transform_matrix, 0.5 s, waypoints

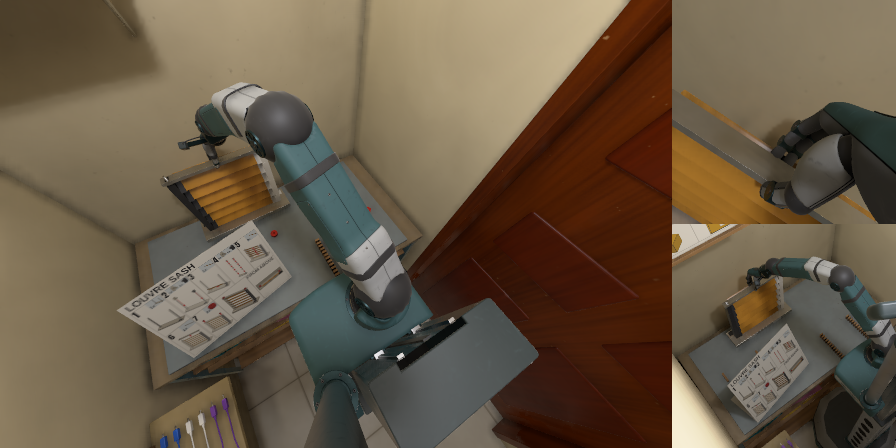R 717 222 1137, -1 20 -98, 100 2 -1, 25, tips 15 27 124, 24 67 125, 6 67 125. Base. Camera 0 140 1695, 45 -25 -86, -49 -87 0
matrix: -0.020 1.000 -0.012 0.717 0.979 0.022 0.203 0.222 0.203 -0.008 -0.979 1.137; gripper: 0.025; thumb: 0.015 0.027 0.124; index: 0.024 0.067 0.125; middle: 0.006 0.067 0.125
base: 0.000 0.000 0.000

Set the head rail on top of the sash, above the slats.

matrix: -0.020 1.000 -0.010 0.716 0.979 0.021 0.202 0.221 0.202 -0.006 -0.979 1.137; gripper: 0.039; thumb: 0.015 0.020 0.124; index: 0.025 0.072 0.125; middle: 0.007 0.076 0.125
